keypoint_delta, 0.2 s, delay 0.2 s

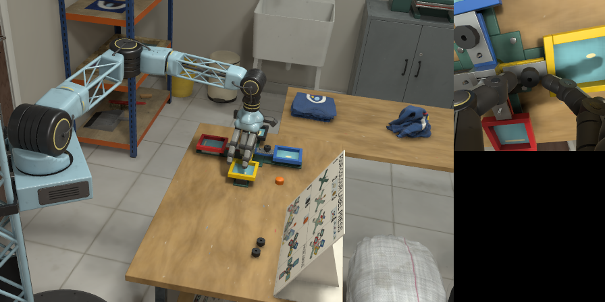R 150 1040 1734, 2 100 3, -40 3 -92, 32, tips 0 -29 175, 30 104 171, 0 27 178, -30 104 172. Base. Camera 1117, 4 52 85, 100 -7 0

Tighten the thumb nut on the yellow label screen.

R504500498458499509530499495t500499500i500519488m500500500r500519486 B500500500
